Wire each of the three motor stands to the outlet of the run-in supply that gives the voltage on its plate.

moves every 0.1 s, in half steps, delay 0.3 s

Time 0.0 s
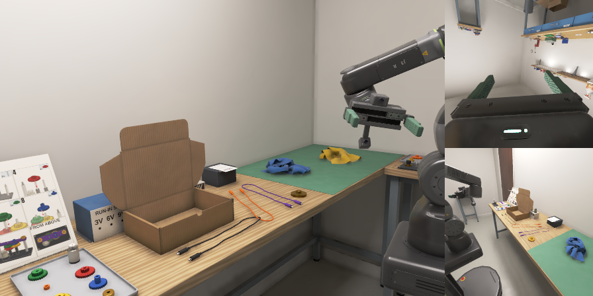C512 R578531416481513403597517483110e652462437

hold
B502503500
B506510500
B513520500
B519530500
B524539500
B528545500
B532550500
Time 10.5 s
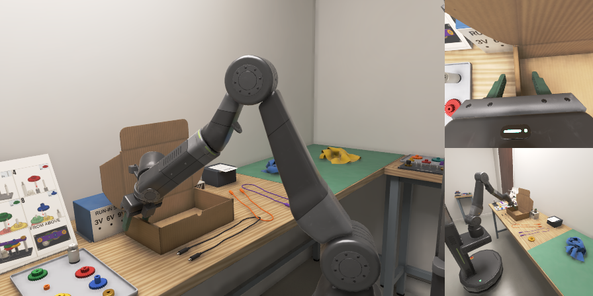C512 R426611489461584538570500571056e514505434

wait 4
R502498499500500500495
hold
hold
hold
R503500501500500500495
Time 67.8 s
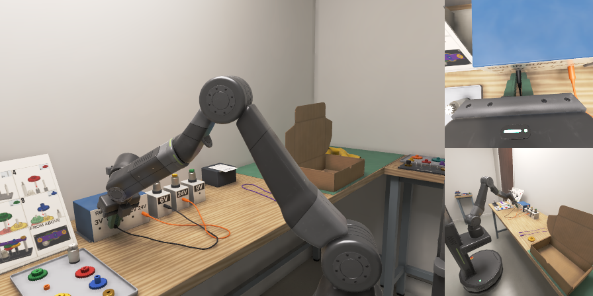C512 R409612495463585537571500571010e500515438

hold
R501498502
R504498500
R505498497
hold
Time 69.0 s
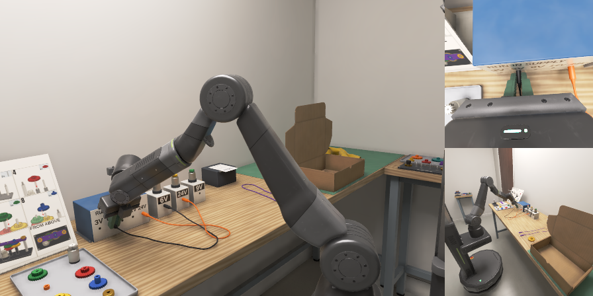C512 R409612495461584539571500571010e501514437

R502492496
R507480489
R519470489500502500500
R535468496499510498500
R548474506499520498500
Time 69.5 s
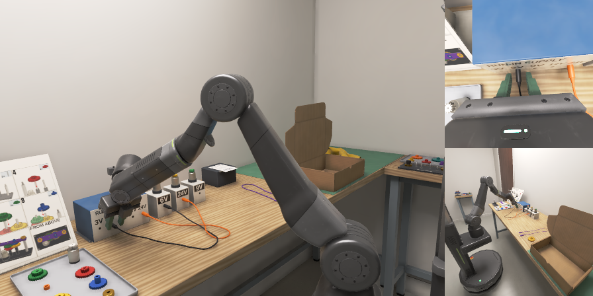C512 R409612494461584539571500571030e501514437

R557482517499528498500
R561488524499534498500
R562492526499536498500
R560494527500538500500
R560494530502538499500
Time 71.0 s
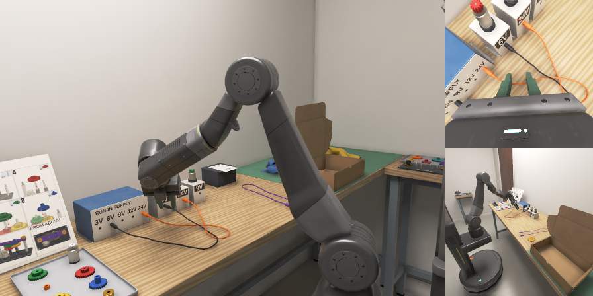C512 R451604509504584553600499493030e515505438

R558502519500538500500
R558500519502536499500
R558500519502536499500
R558500519502538499500
R558502519502538499500
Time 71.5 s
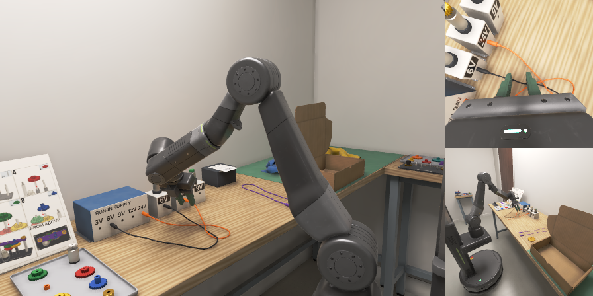C512 R467604515523584549591499459030e516506442

R559502516500536500500
R559500516499536498500
R559500516501538497500
R557502517502538499500
R557500517500536500500
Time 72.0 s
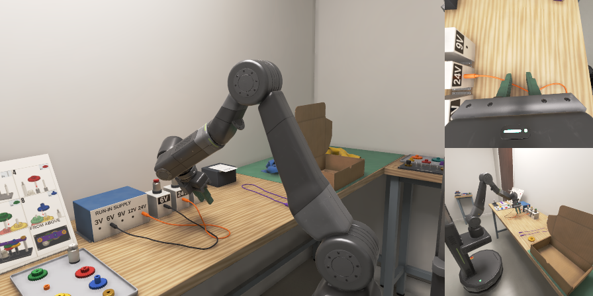C512 R482605521539584539571499430030e517506447

R559500516500536500500
R559500516502538499500
R557500517502538499500
R554502517502536499500
R554502517500536500500
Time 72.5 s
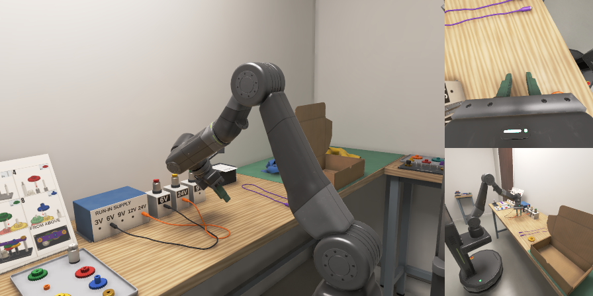C512 R498605526550583522542499409030e519508454

R554500517501536502500
R553500515503538501500
R551500516502538499500
R551502516500536500500
R551502516500536500500
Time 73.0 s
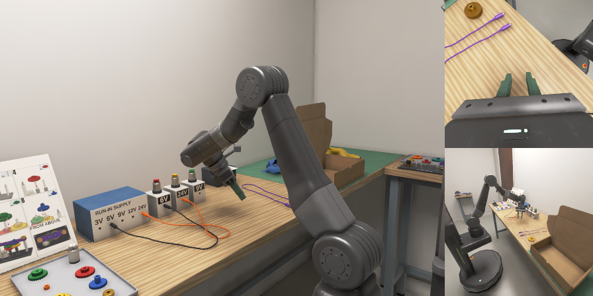C512 R513606531555583504508499400030e523510462

R551500516500536500500
R549502515501538502500
R549502515503538501500
R549500515502536499500
R551500516500536500500
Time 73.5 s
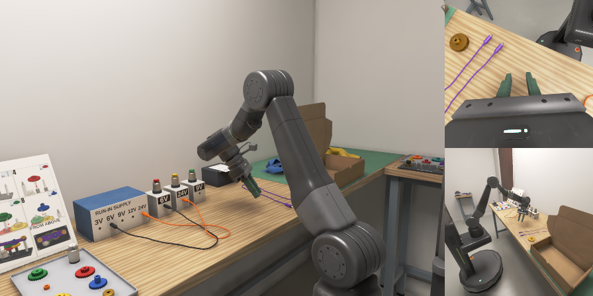C512 R527607535553583485472500404030e528512471

R551500516500536500500
R549502515500536500500
R548502514500534500500
R544500511500532500500
R541500510500528500500
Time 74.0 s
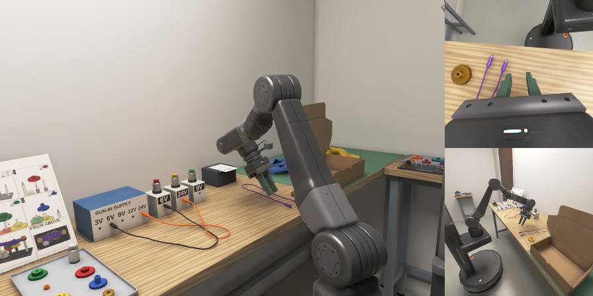C512 R541607540544584468440500420030e535515480

R533502508500522500500
R527502507500518500500
R518506503500512500500
R507512500
R501512497
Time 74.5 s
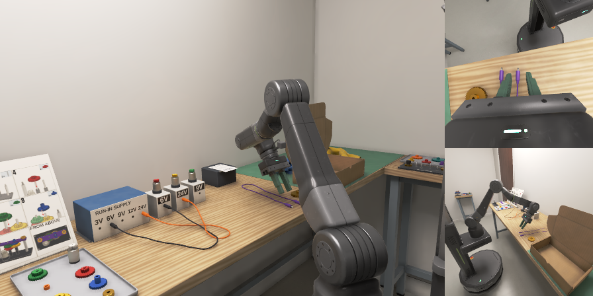C512 R553608544533584456420500440030e542519487

R498506497502498499500
hold
hold
hold
hold
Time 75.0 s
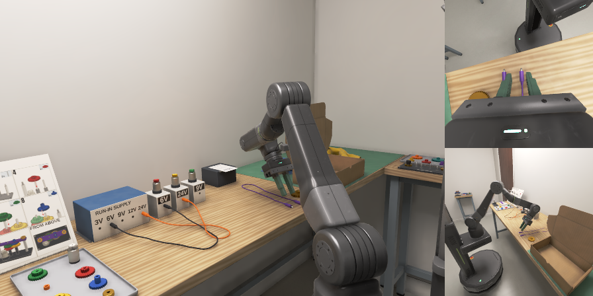C512 R555611545531584455417500444030e543520489

R501498497
hold
R500498496
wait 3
R500508496500502500500
R498518492500504500500
R498526492500504500500
R498530492500504500500
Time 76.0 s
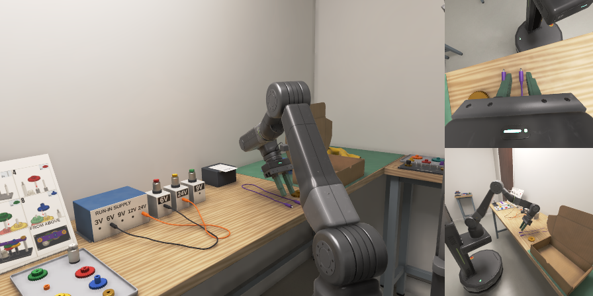C512 R554611545531584455417500444030e543520489

R499528494
R500522496
R500516496
R500510496
R501504497
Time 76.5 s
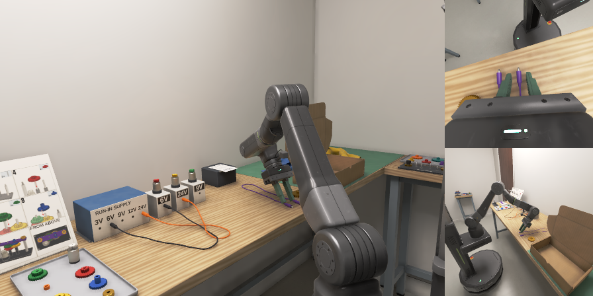C512 R554618543530584454416500446030e543522491

hold
hold
hold
hold
R501498497500500500470
hold
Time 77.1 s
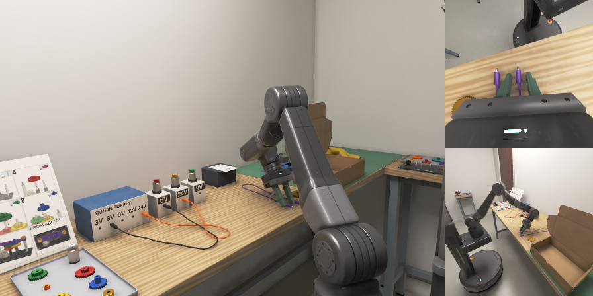C512 R554621543530584454416500446030e542523492

hold
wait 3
R499492498
R498480497
R496470493501494502500
R490466487503486501500
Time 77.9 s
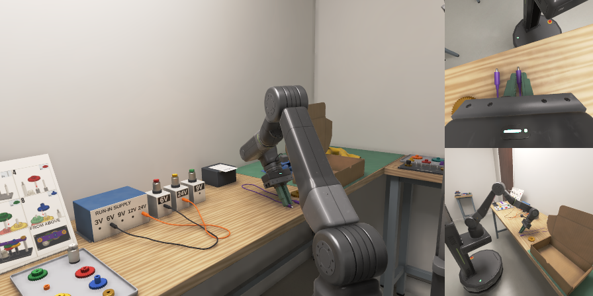C512 R554621543530584454416500446010e542523492

R482466485503476501500
R476468484500470500500
R471474482500466500500
R467476484501464502500
R465478484500464500500
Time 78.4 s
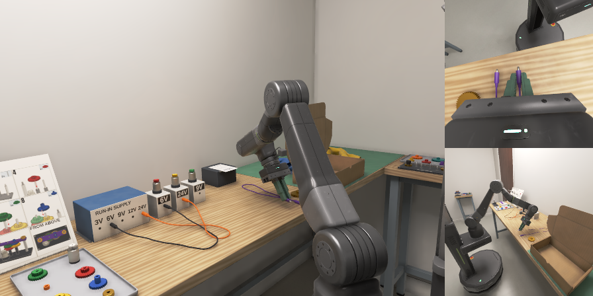C512 R551614541534584458422500438010e541518486

R461482486500464500500
R460484487500464500500
R460486487500464500500
R458488488500462500500
R458488488500462500500
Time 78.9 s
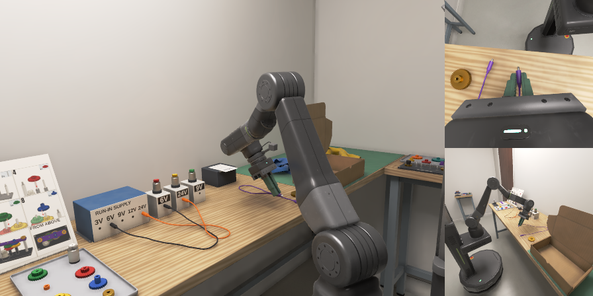C512 R542608538546584472447500415010e535513477

R458488488500464500500
R458490488497464499500
R456492489498464501500
R453494488500464500500
R453494488500462500500
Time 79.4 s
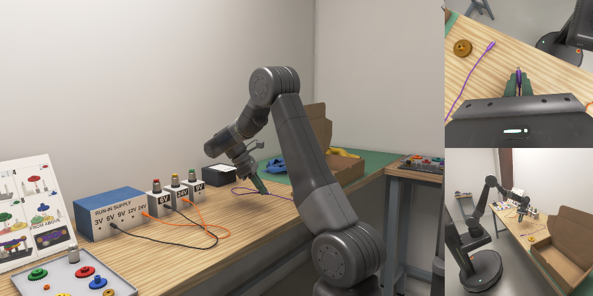C512 R530605535553584489480500402010e530510468

R452494489500462500500
R453492488500464500500
R451494487500464500500
R450494486498462501500
R448494487498462501500
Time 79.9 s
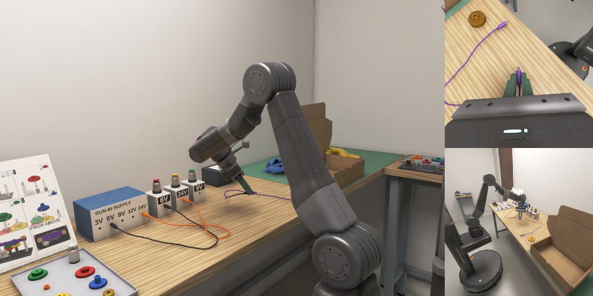C512 R517603532554584508516499401010e526507460

R448494487501464502500
R447494485501464502500
R446494483498464501500
R446494483498464501500
R446496483498462501500
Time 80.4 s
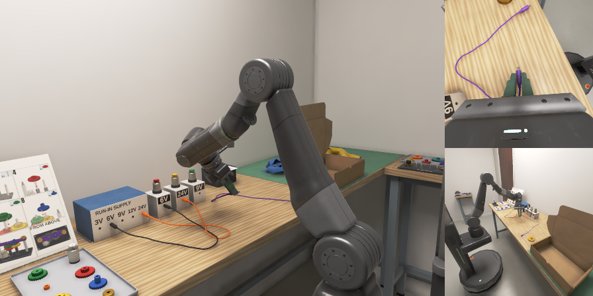C512 R503602529548584526549499413010e524505453

R445494482499462503500
R444496480499464503500
R444496480498464501500
R444498480498462501500
R443498478498462501500
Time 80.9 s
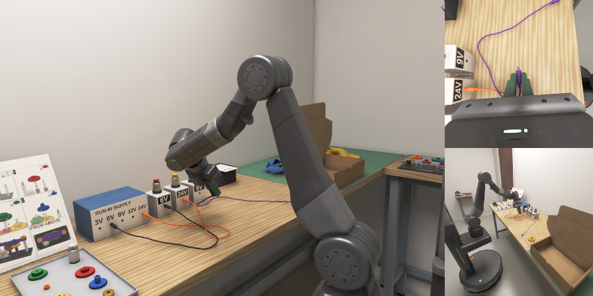C512 R487601525535585540576498436010e523504447

R443498475498464501500
R442500474499464503500
R444500473499462503500
R444502473498462501500
R443502471500464500500
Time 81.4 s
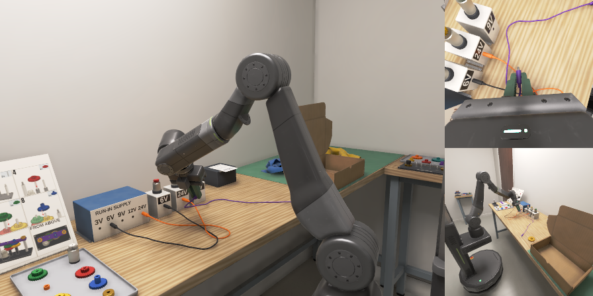C512 R471600519520585548594498466010e521503442

R443502471500464500500
R444504468498462501500
R446504467498462501500
R445506466501464502500
R445508466501464502500
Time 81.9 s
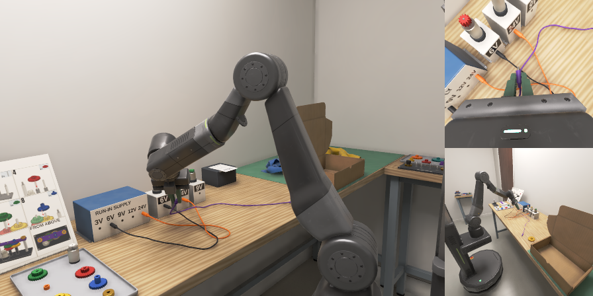C512 R455601512501586552600498501010e519504439

R446510464500462500500
R449510465501462502500
R452512466501464502500
R457514470501466502500
R461516474500468504500
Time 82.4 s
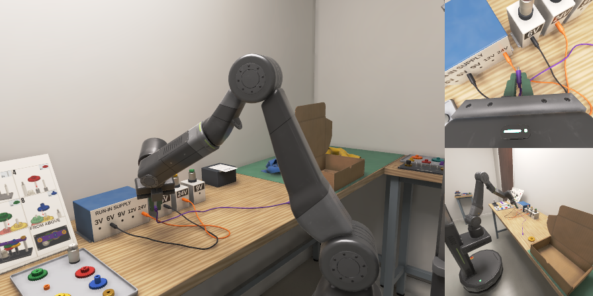C512 R439603503483586549593498536010e516504436

R468516477500472504500
R472516484502478503500
R475516489501482502500
R479516496499486503500
R484514505
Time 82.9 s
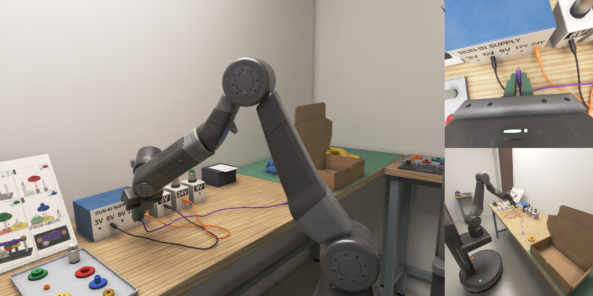C512 R427608495467584542578499563010e513506435

R491508508500498500500
hold
hold
hold
hold
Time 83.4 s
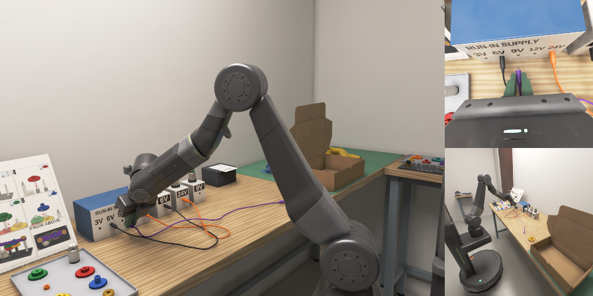C512 R421612495462584538571500571010e508509437

hold
hold
hold
R503500501
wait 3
R499498505
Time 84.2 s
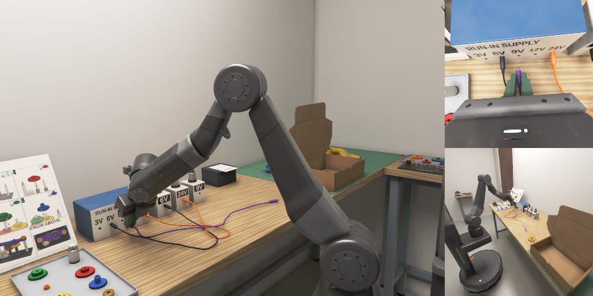C512 R421612495462584538571500571010e508509437

R496498509
R494498513
R490498515
R490498515
R491498512
R493498511
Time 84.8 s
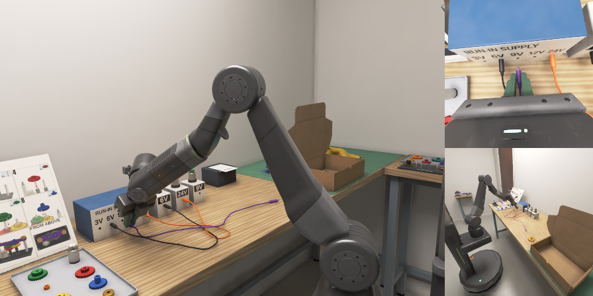C512 R420612497462584538571500571010e507510438

R492498510
R492498510
R492496510
R491496512
R488496514
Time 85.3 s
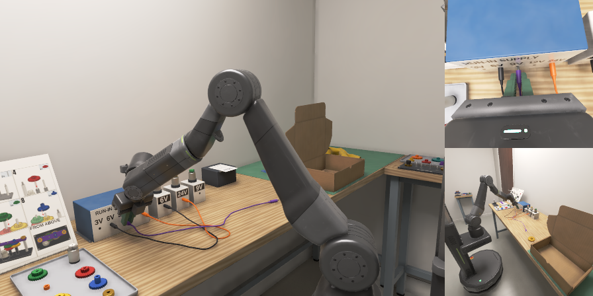C512 R417612500462584538571500571011e505512440

R488498514
R488498514
R486498515
R488498514
R492498510
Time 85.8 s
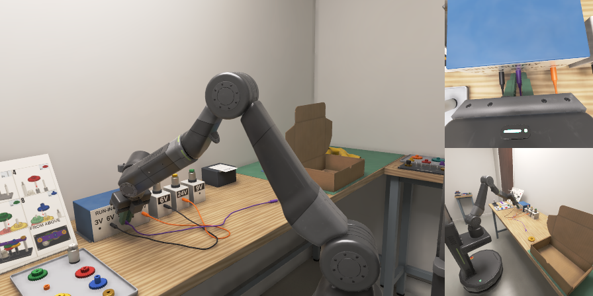C512 R415612501463585537571500571011e503513441

R497498507
R499498505
hold
hold
R501498502
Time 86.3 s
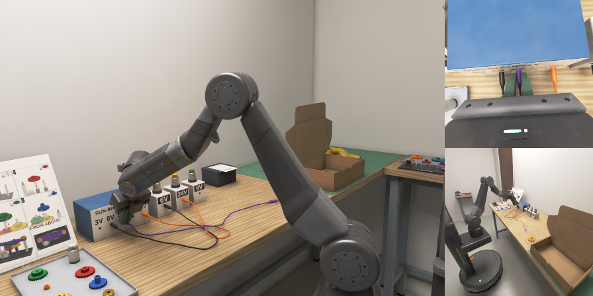C512 R415612501463585537571500571011e503513441

R504498500
R506498499
R506498499
hold
hold
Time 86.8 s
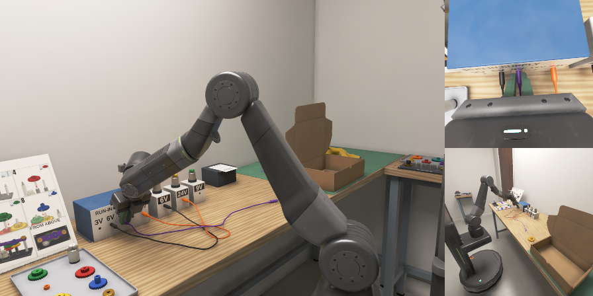C512 R415612501461584538571500571011e504512440

R506498499500500500519
hold
hold
hold
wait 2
R504492495
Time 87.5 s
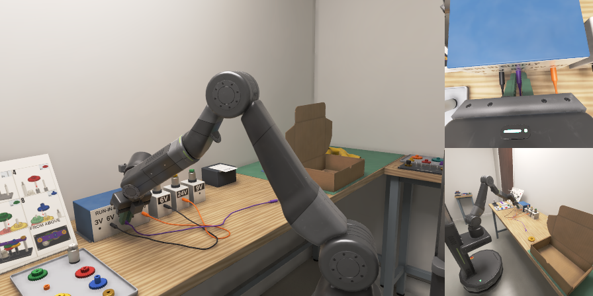C512 R415612501461584538570500571014e504512440

R508480490
R522470489500502500500
R535464493500506500500
R551468507500514500500
R568480525499526498500
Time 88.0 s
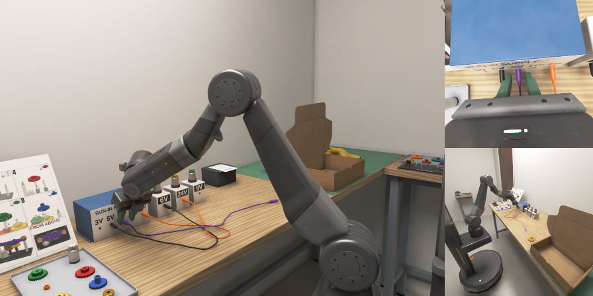C512 R416610500461584538571500571030e506511439

R576492538499534498500
R578496542500536500500
R581498542500536500500
R580498541500536500500
R578500542502536499500
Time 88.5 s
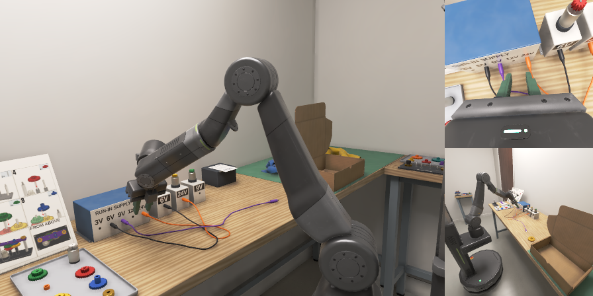C512 R431604504469584544582500557030e515505438

R577500540502536499500
R579500539500536500500
R579498539500536500500
R578500537502536499500
R578500537502536499500
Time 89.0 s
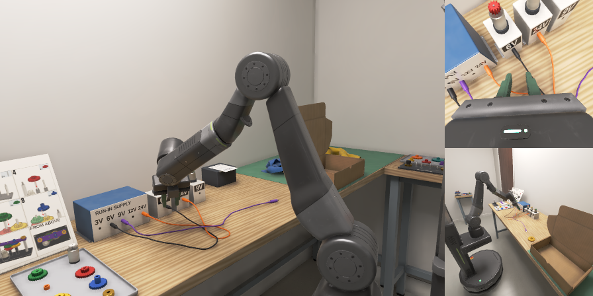C512 R453604516486584552597500526030e521503441

R578500537500536500500
R579500535499536498500
R579502535499536498500
R577502536502536499500
R576502534502536499500
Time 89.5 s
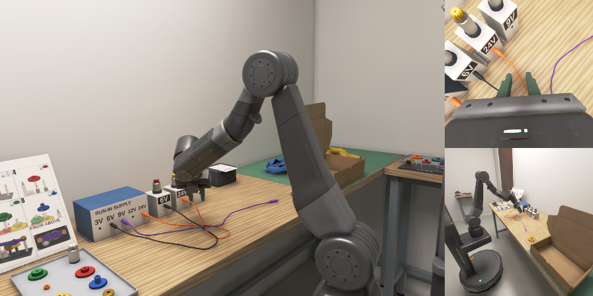C512 R474605526504584554600500492030e526502444

R577502531500536500500
R577502531500536500500
R575502532502536499500
R575502532502536499500
R577502531502536499500
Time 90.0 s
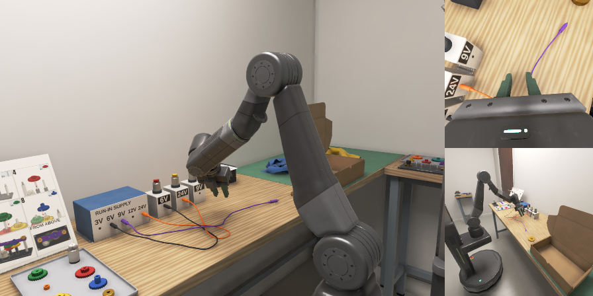C512 R495606536523584549591500458030e528503450

R577502528500536500500
R577502528500536500500
R577502528502536499500
R575502528502534499500
R569502526500530500500
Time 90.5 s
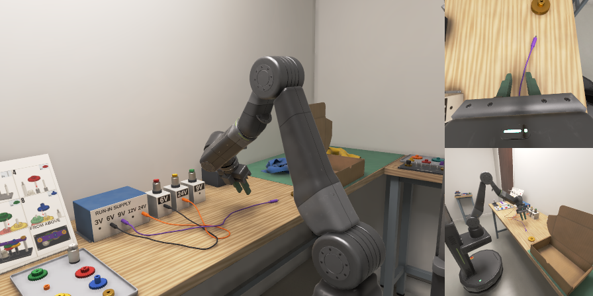C512 R516607545538584538571500430030e531505458

R561502524500526500500
R553504519502522499500
R546506515502518499500
R530510508500512500500
R510516501
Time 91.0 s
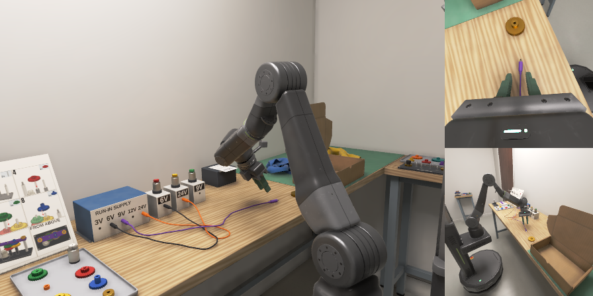C512 R536608553548584525547500412030e535508467

R501512497
R498504497
hold
hold
hold
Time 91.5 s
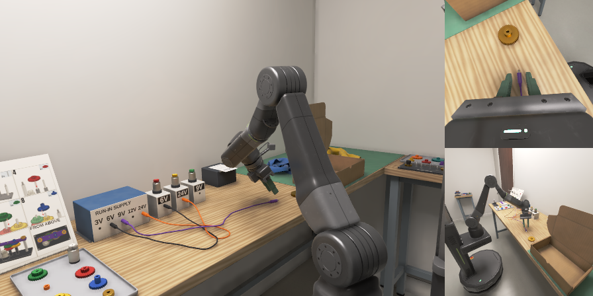C512 R542611555550584520538500408030e536510472

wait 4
R500498496
hold
R501498497
hold
hold
R501508497
R501518497500498500500
R502524499
